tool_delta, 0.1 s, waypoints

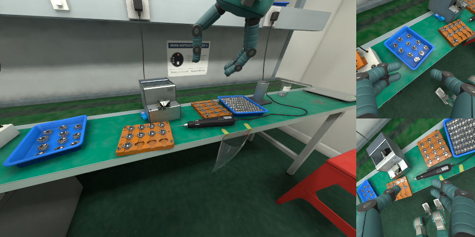R 82 31 304, -23 91 34, 95 28 -11, 63, tips 0 -41 146, 12 39 147, -12 39 146. L -372 112 143, 24 79 57, 93 -1 -37, 56, tips 0 37 136, 12 -36 137, -12 -36 137. Base. Head -18 31. Camera 239, 0 52 85, 100 0 0

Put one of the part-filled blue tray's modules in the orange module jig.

R501508504498501510499t500500500i500500500m500500500 L500500499500500500501t500500500i500500500m500500500 B500501500 E501500
